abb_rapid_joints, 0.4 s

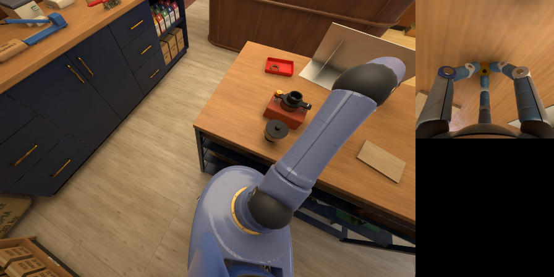R joints 26 46 -25 77 20 62 -31, 479 -362 18, 0 0 -100, 92 -39 0, 19, tips 0 -18 146, 15 9 146, -15 9 146. Torso joints 462. Base. Head 8 62. Camera 4 160 627, 47 6 -88, 14 -99 0
MoveAbsJ [25.6,45.6,-25.0,77.3,20.1,61.7,-30.7], vmax, fine, tool0;
g_MoveTo 19.5;
Set_thumb [0.0,-17.9,146.0];
Set_index [15.3,9.3,145.6];
Set_middle [-15.0,8.8,145.6];
Set_torso [461.8];
Set_base [0.0,0.0,0.0];
Set_head [7.9,61.9];

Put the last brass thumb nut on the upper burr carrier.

MoveAbsJ [25.3,44.0,-25.4,76.4,19.4,64.0,-30.1], vmax, fine, tool0;
g_MoveTo 4.5;
Set_thumb [0.0,-10.3,143.1];
Set_index [5.8,3.5,141.0];
Set_middle [-6.1,4.0,141.6];
Set_base [0.0,-0.1,0.0];
Set_head [7.8,61.9];
